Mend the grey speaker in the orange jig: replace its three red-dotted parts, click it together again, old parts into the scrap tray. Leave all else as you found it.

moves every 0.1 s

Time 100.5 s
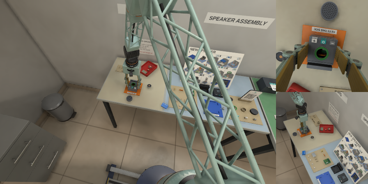C554 R488715423500600500403500523076e505526371

R500499500
R500498500
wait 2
R500498500500500500511
hold
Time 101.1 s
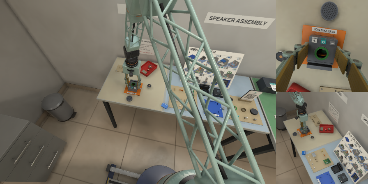C554 R488715423500600500403500523080e505526371

hold
hold
R500496500
R500488500
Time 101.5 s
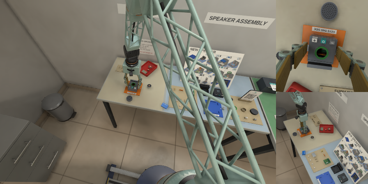C554 R488713423500600500403500523088e505525370

R500480500
R501477500
R508481501499502500500
R519488503499506500500
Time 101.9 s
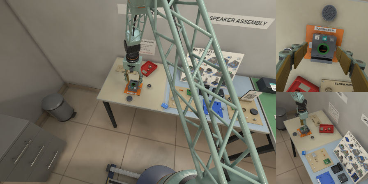C554 R490705423500600500403500524088e508518367

R532495505499509500500
R543498506500511500500
R548501507500512500500
R548505507500512500500
